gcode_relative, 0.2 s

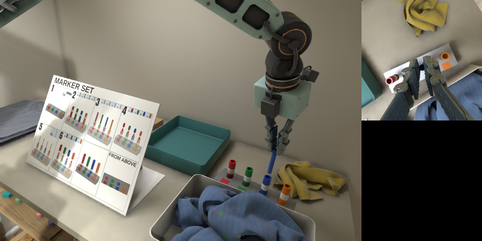R 553 -474 196, 32 -11 -94, -33 -94 0, 10. Base. Camera -10 -490 494, 80 41 -44, 48 -87 6

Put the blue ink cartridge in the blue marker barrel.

G91 G1 X-0.7 Y-0.8 Z-6.4 A0.4 B0.1 C0.0 S7.1
